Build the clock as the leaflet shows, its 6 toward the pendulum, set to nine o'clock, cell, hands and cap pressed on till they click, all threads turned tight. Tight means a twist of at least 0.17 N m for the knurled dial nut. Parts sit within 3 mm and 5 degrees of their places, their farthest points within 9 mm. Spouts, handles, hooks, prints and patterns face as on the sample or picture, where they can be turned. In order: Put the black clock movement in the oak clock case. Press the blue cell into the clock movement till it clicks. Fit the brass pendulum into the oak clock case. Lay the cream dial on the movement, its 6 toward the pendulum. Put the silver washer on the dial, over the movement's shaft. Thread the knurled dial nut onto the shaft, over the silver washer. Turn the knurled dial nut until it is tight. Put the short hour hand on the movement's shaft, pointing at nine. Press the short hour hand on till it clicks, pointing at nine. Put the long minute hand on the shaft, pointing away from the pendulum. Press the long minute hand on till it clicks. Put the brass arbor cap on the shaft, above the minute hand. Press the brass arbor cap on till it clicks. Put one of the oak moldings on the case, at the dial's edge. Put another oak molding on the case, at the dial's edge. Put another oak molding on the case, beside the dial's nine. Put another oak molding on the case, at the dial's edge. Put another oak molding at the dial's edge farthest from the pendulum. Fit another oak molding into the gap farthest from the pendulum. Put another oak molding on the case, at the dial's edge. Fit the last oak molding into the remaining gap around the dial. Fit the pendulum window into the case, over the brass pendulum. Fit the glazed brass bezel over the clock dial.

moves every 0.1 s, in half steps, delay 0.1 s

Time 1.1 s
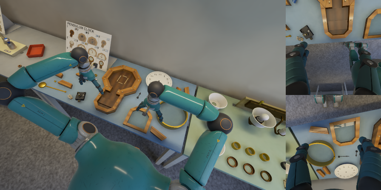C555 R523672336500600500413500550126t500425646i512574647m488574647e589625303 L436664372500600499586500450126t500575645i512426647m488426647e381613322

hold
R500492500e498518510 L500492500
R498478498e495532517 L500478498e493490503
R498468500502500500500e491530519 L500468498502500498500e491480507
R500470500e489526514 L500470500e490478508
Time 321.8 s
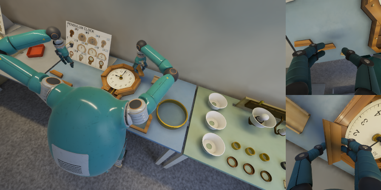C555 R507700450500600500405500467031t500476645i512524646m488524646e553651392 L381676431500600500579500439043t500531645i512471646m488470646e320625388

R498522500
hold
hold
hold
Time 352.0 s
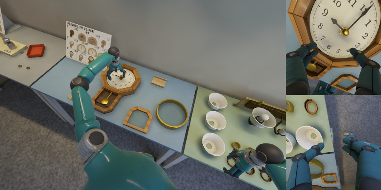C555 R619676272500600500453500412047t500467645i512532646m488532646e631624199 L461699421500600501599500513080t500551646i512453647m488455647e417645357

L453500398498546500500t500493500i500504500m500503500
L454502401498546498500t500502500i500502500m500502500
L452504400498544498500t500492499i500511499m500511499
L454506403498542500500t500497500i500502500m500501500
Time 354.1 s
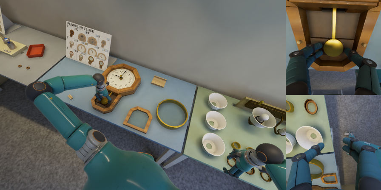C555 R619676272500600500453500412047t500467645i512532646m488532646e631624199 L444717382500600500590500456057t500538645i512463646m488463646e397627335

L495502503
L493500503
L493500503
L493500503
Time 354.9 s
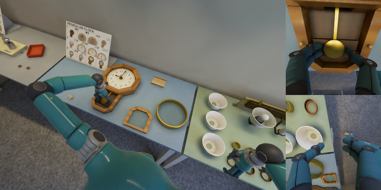C555 R619676272500600500453500412047t500467645i512532646m488532646e631624199 L443717383500600500590500456058t500538645i512463646m488463646e397626334

hold
L500498500
L502488498
L504472499
L502454498
L507444493t500496500i500504500m500504500
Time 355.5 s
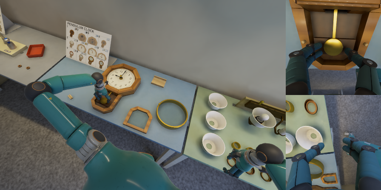C555 R619676272500600500453500412047t500467645i512532646m488532646e631624199 L443712383500600500590500456058t500538645i512463646m488463646e396624333

L541462475500498498500t500495500i500505500m500505500
L577488454498496498500t500495500i500505500
L597504444498494498500t500495500i500505500m500505500
L606510439499494496500t500496500i500505500m500505500
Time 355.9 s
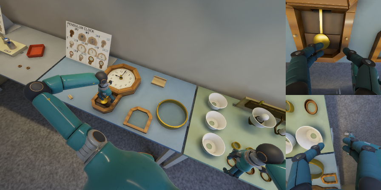C555 R619676272500600500453500412047t500467645i512532646m488532646e631624199 L455707376501600499591499458049t500533645i512467646m488467646e397624333

L606512437499496496500t500492498i500506499m500506499e527556553
L604512437499496496500t500498500i500502500m500502500e538560559
L602510440499496496500t500491498i500507499m500507499e548560561
L590510449496494497500t500502501i500499501m500499501
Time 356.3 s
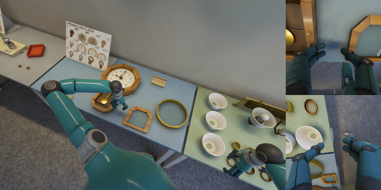C555 R619676272501600500453500412047t500467645i512532646m488532646e631625199 L480709361504600499592496461037t500527645i512473646m488473646e406639348

L568506461498496498500
L543502473
L521502485498498498500m500499500
hold
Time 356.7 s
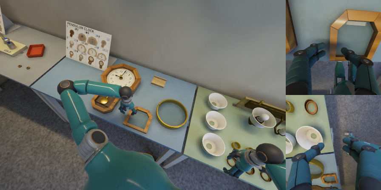C555 R619675272501600500453500412047t500467645i512532646m488532646e631625199 L490710355505600498593495463040t500529645i512472647m488472647e413646354

L500502500
hold
L500504502
L498516502500502500500
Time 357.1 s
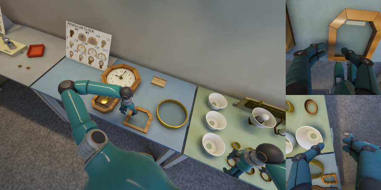C555 R619676272500600500453500412047t500467645i512532646m488532646e631625199 L491711354505600498593494463040t500529645i512472647m488472647e413647355

L496530499
L496536499502502500500
L498536500
L500532500
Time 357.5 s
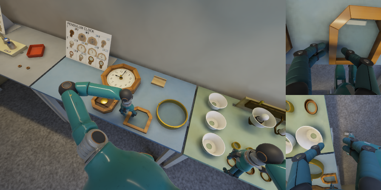C555 R619676272500600500453500412047t500467645i512532646m488532646e631625199 L490718355505600498592495462040t500529645i512472647m488472647e413650355

L500526500t500496500i500505500m500504500
L500516502t500495500i500506500m500505500
Lm500505500
L500502500t500495500i500506500m500505500
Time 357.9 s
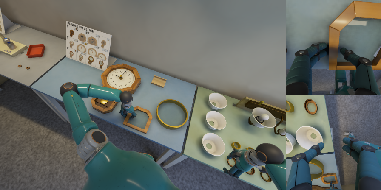C555 R619676272500600500453500412047t500467645i512532646m488532646e631625199 L490722355505600498592495462032t500525645i512477647m488476647e414652355

Lt500495500i500506500m500505500
Li500506500m500505500
Lt500495500i500506500m500505500
Lt500495500i500501499m500505500
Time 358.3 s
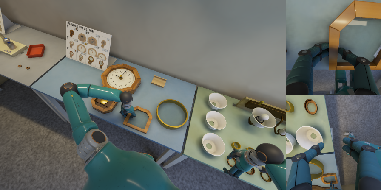C555 R619676272500600500453500412047t500467645i512532646m488532646e631625199 L490722355505600498592495462021t500520646i512482648m488482647e414652355

Lt500499500i500503499m500501500
Lt500488495i500512495m500509496
Lt500477489i500521492m500519492
Lt500469483i500526488m500525489
hold
L500496500i500526488
L500484500
L500470500
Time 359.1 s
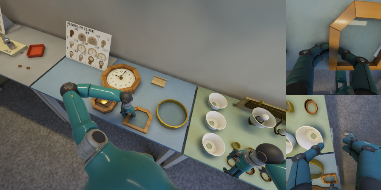C555 R619676272500600500453500412047t500467645i512532646m488532646e631625199 L490722355505600498592495462017t500518645i512483646m488483646e414652355

L500458500
L500446500
L500428500498498500500
L498416502498492500500
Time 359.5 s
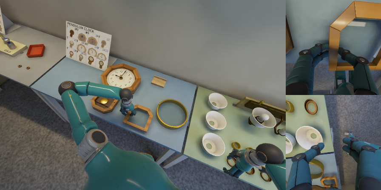C555 R619676272500600500453500412047t500467645i512532646m488532646e631625199 L490711355505600498592495462017t500518645i512484646m488483646e413646354

L491428507498472500500
L484448511498450502500
L481472515498438502500
L481490517498432502500e486478485
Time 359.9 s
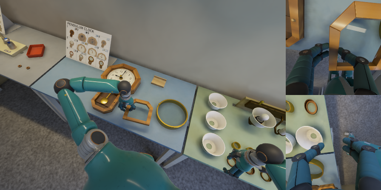C555 R619676272500600500453500412047t500467645i512532646m488532646e631625199 L488698356504600498598496482017t500518645i512484646m488484646e411641353

L479500517497432504500
L479500519500432502500
L479500517500432502500
L479498517500432502500
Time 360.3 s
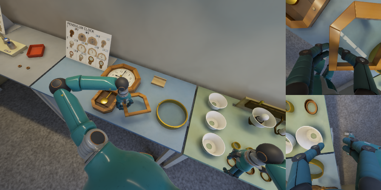C555 R619676272500600500453500412047t500467645i512532646m488532646e631625199 L483697360502600499595498532017t500518645i512484646m488484646e408637350

L479500517500432502500
L479500517502432502500
L479500517502434502500
L479498517502434502500
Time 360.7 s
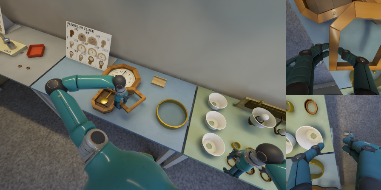C555 R619676272500600500453500412047t500467645i512532646m488532646e631625199 L479697363501600499566500575017t500518645i512484646m488484646e406636347

L477498516502432500500
L479500517504432501500
L479500517504432503500
L479498517502432502500
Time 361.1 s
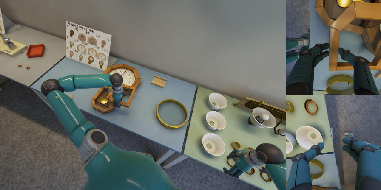C555 R619676272500600500453500412047t500467645i512532646m488532646e631625199 L474697367499600500521500598017t500518645i512484646m488484646e404634345

L479498515502432500500
L479500515504432501500
L479500517504432501500
L479498517504432501500
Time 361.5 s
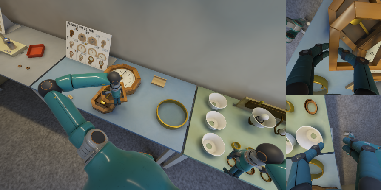C555 R619676272500600500453500412047t500467645i512532646m488532646e631625199 L469697370497600501470498595017t500518645i512484646m488484646e402632343

L479498517504432503500
L479500517506434503500
L481512515506436501500
L482524513504442501500
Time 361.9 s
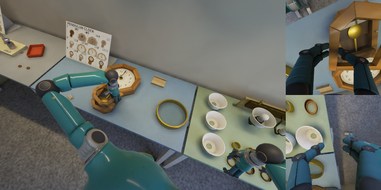C555 R619676272500600500453500412047t500467645i512532646m488532646e631625199 L465697374495600502427495568017t500518645i512484646m488484646e401631341

L488532508502462502500
L495532505502484500500
L500522500502496500500
Lt500470483i500525489
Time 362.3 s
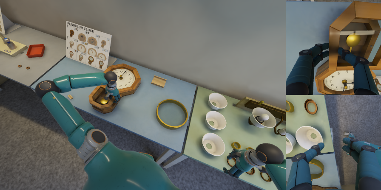C555 R619676272500600500453500412047t500467645i512532646m488532646e631625199 L462704376494600502410494544017t500518645i512484646m488484646e400632341

hold
L500498500
L500500502
L500508502498500502500
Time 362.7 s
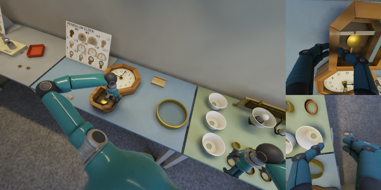C555 R619676272500600500453500412047t500467645i512532646m488532646e631625199 L462705376494600502410494544017t500518645i512484646m488484646e400632341

L502516502494500501500
L502516502
L501512504e507500507
L503510505
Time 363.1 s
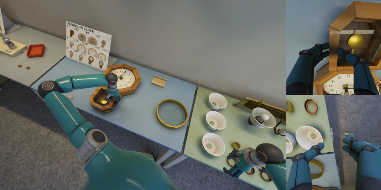C555 R619675272500600500453500412047t500467645i512532646m488532646e631625199 L462708377494600499410495544017t500518645i512484646m488484646e402634343

L503510505
L502516502
L500514502
hold
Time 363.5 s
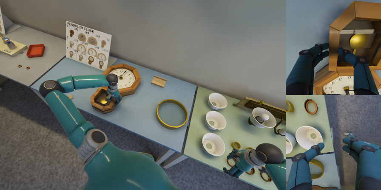C555 R619676272500600500453500412047t500467645i512532646m488532646e631625199 L463711378494600500410495544017t500518645i512483646m488484646e402635344

L500502498
hold
hold
L500506500502500500500
L500512500506500499500
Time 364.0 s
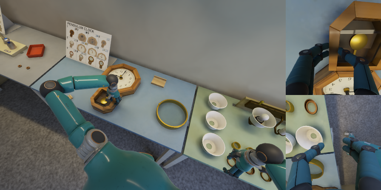C555 R619676272500600500453500412047t500467645i512532646m488532646e631624199 L463712378494600500410495544017t500518645i512483646m488484646e402635344

L500512500
L500506500
hold
hold
R496504513t500491500i500509500m500509500 Lt500484493i500513495m500513495
